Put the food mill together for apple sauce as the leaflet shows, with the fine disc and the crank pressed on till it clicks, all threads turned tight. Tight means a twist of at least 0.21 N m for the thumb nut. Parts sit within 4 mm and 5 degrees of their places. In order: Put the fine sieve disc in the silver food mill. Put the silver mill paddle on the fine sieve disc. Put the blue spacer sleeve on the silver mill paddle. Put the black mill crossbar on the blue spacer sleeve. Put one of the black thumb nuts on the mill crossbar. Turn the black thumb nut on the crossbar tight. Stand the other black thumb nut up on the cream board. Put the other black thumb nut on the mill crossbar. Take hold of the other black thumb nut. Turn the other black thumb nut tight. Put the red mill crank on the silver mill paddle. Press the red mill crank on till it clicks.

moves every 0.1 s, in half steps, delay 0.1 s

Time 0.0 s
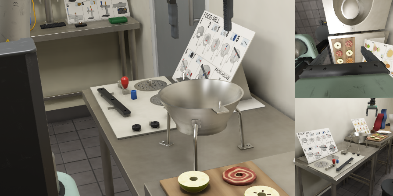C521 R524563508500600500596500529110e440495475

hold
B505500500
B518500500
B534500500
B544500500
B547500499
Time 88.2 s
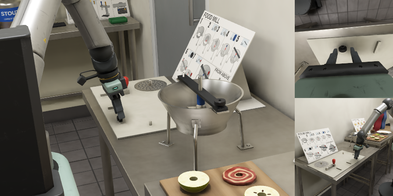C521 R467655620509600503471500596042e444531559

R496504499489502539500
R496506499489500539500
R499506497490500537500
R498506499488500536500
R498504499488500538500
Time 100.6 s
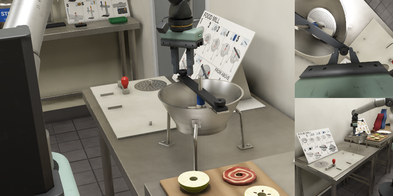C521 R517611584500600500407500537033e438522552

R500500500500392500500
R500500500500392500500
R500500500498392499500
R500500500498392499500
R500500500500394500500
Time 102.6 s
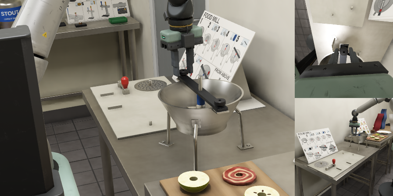C521 R517611584500600500579500561033e459512527

R500500500500392500500
R500500500500392500500
R500500500500392500500
R500500500498394499500
R500500500498400499486
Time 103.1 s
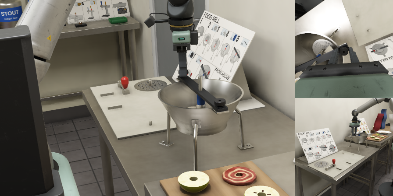C521 R517611584500600500487500599033e464512522

R500500500500440500500
R500500500500482500500
hold
R500502500502500501492
hold
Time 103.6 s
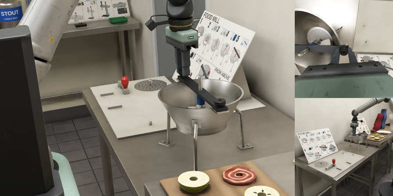C521 R517611584500600500461500592026e466512521

hold
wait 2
R500500500500548500500
R500500500500594500500
R500500500500606500500
R500500500500606500500
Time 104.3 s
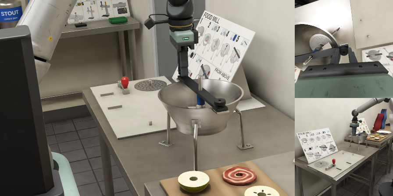C521 R517611584500600500506500600026e463512524

R500500500500608500500
R501500498500608500504
R501500498500608500500
R501500498500608500500
R501500498500608500500
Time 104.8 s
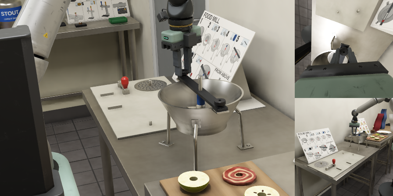C521 R517611584500600500589500545025e458512529

R501500498500608500500
R499500497500608500500
R499500497500608500500
R499500497500608500500
R499500497500608500500
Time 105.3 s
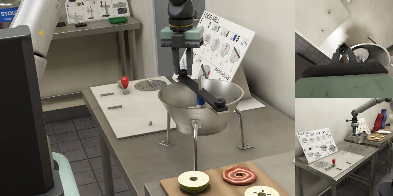C521 R518611584500600500584500446025e453513534

R499500497500608500500
R498500499500608500500
R498500499500608500500
R498500499500608500500
R498500499500608500500
